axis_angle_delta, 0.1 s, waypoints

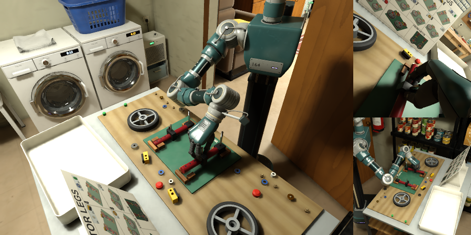R 555 -84 78, 6 -3 -100, 91 -42 7, 14, tips 15 31 124, 24 60 126, 6 60 125, -10 43 56, -22 42 51. Base. Camera 1060 118 703, -67 -39 -64, -47 88 -5

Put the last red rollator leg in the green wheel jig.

position: -0.4 0.2 -0.7; rotation: 0.57 0.82 -0.04 1.1; gripper: 0.0; thumb: 0.3 2.7 -1.1; index: -0.3 -1.5 -0.6; middle: -0.1 -1.3 -0.7; ring: 0.0 -0.1 0.1; little: 0.0 0.0 0.0
base: 0.0 -0.1 0.0
